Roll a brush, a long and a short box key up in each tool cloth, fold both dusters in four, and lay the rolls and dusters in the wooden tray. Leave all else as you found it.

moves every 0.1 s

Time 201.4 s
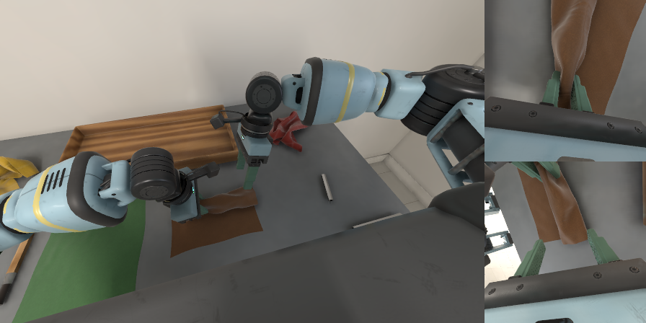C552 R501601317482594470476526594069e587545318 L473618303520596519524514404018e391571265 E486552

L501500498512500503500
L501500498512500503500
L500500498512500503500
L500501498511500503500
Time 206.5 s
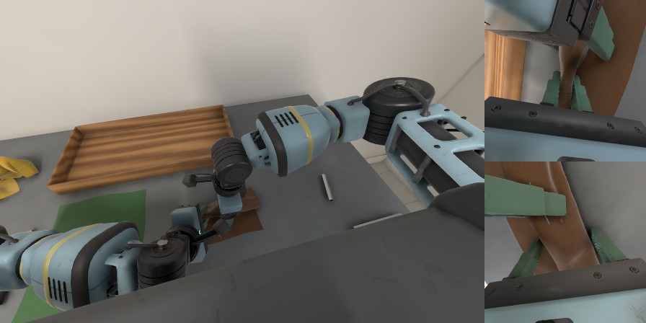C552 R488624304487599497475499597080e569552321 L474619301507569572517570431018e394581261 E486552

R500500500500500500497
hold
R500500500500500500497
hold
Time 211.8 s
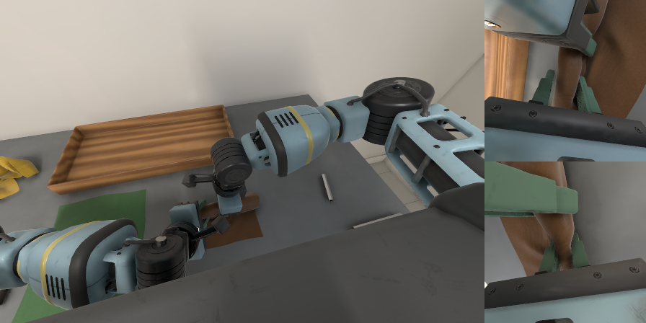C552 R488624304487599497476499597018e569552321 L474618302507569572517570431036e393580261 E486552

hold
hold
hold
L500496496
L499492491e500496502
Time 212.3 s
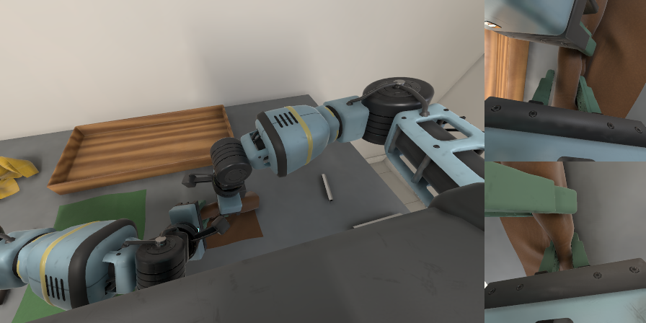C552 R488624304487599497476499597018e568552321 L474617301507569572517570431036e393580261 E486552

L498486487e499494502
L497483485499500500500e499494501
L496486489496500499500
L496492496495499499500
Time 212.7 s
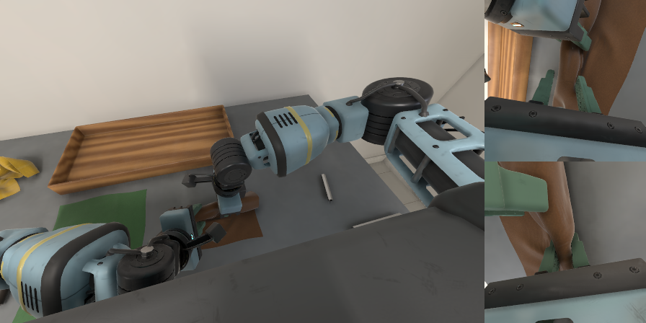C552 R488624304487599497476499597018e568552321 L472611296508571570517569429036e392577262 E486552

hold
hold
hold
hold
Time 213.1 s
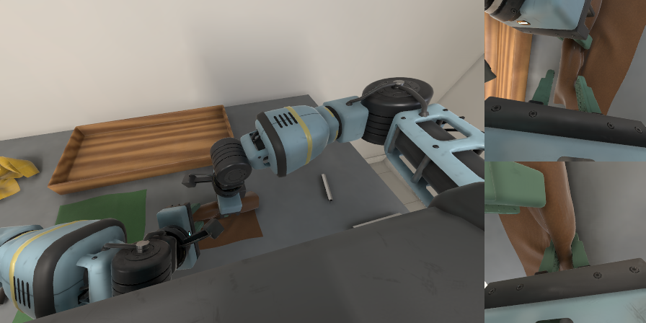C552 R488624304487599497476499597018e568552321 L472610296507572569518567428036e392577262 E486552

L498498502497500499539
L496496504493501499500
L494493506489501498500
L492491508486500497500
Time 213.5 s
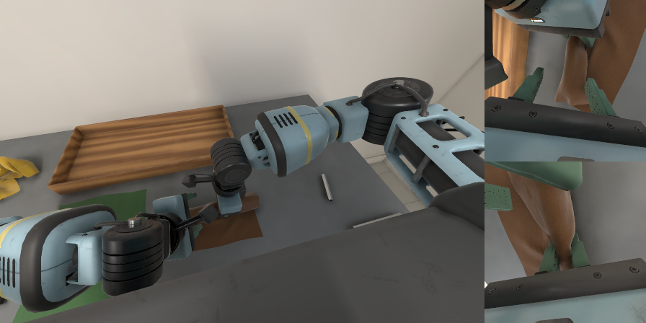C552 R488624304487599497476499597018e568552321 L470608298510580559520557420075e389573262 E486552

L491490508485500496500
L491490508485500496500
L492491509484500497500
L493493509484500497500
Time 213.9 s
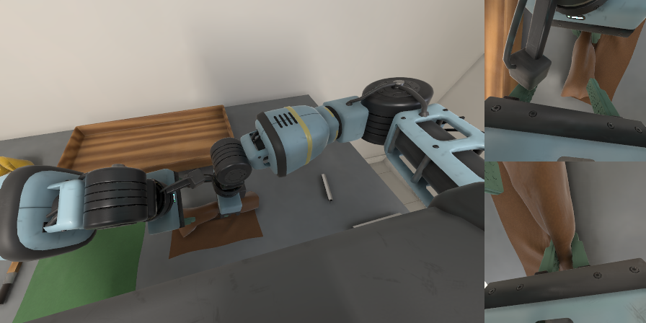C552 R488624304487599497476499597018e568552321 L466604301515591539522535409075e385566261 E486552

L493495509485500496500
L494497509485500496500
L494498509485500496500
L495499509485500497500
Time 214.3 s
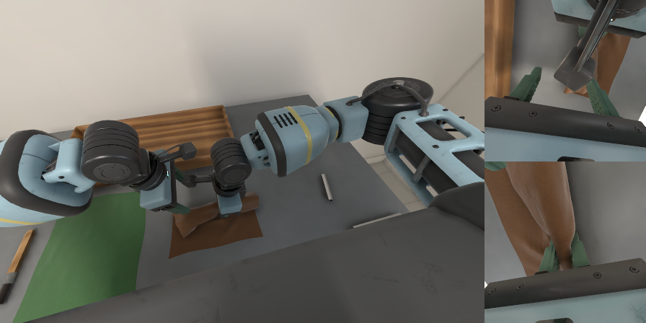C552 R488624304487599497476499597018e568552321 L463602305521596517524512404075e384563262 E486552

L495499510485500497500
L495498510485500496500
L495498510485500496500e507495508
L494498509485500497500
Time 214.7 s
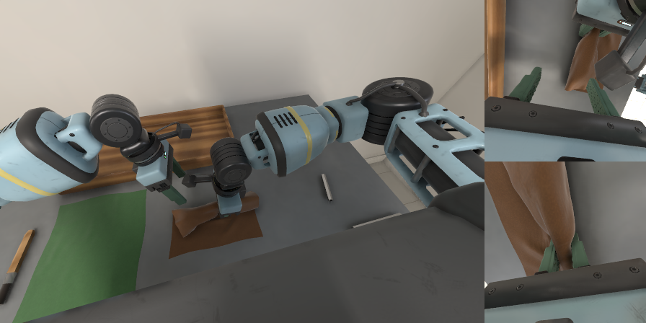C552 R488624304487599498476499597018e568552321 L461602310527596495524488404075e387562265 E486552

L495498510485500497500
L495498510486500497500
L496498507488500497500
L497498505492500498500
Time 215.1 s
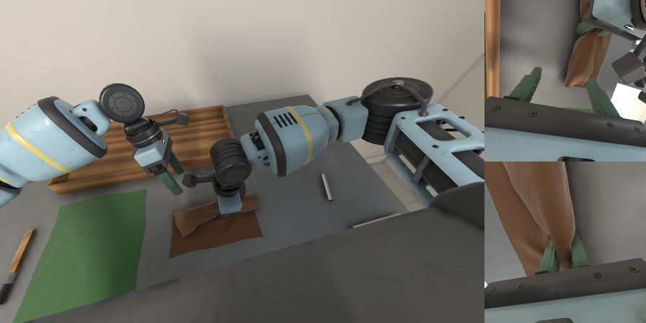C552 R488624304487599497476499597018e568552321 L459601313532592476523468408075e392562269 E486552

L498499503496500499500
L499499501
hold
hold
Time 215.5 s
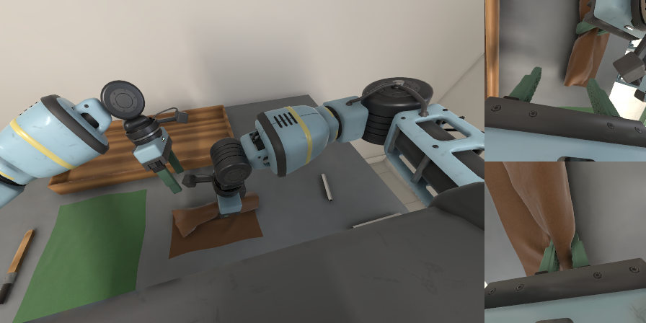C552 R488624304487599497476499597018e568552321 L459600314532591474522466409075e393562270 E486552

R500500501502500501500
R500499502505500502500
R500498503507500503500
R499498504509500503500e500494501
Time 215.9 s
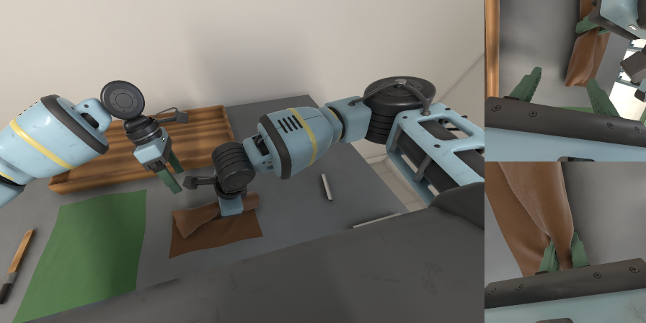C552 R488624305484599506476491597018e569551321 L459600314532591474522466409075e393562270 E486552

R499498504511500503500
R499498504511500503500
R499497505511500503500
R499498504511500503500
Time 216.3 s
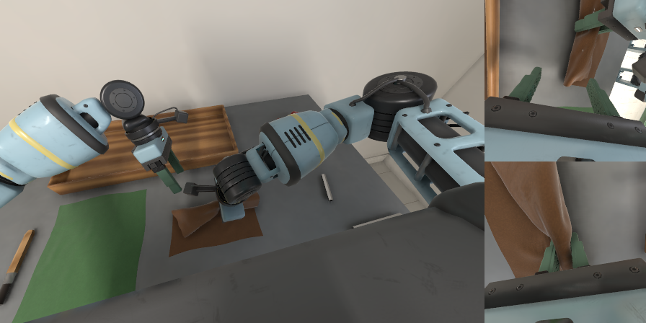C552 R487623307479595522476473593018e568549321 L459600314532591474522466409075e393562270 E486552

R499498504511500503500
R499498504511500502500
R499498503511500502500
R499498503511500503500
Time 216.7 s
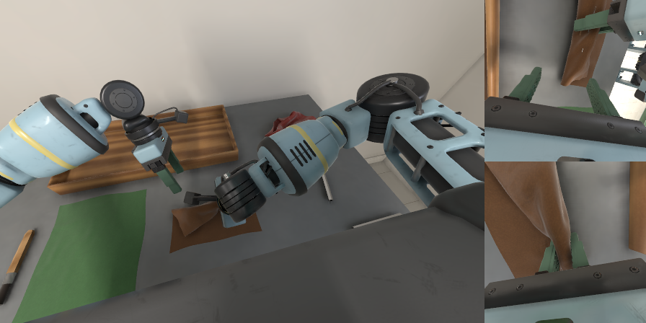C552 R487622308476589538478457587018e566550321 L459600314532591474522466409075e393562270 E486552

R499498504511500503500
R499498504511500503500e493500500
R499497503511500503500
R499497503511500503500
